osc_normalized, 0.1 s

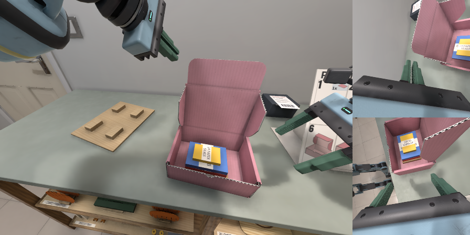R 455 -226 149, 7 51 -86, 99 -13 1, 100. L 581 62 311, 64 -45 -62, -67 6 -74, 6. Base. Camera 233 11 375, 79 10 -60, 12 -99 0

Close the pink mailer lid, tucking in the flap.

[0.000, 0.000, 0.000, 0.000, 0.000, 0.000, -0.81, 0.026, -0.119, 0.027, 0.057, -0.121, 0.102, 0.91, 0.000, 0.000, 0.000]
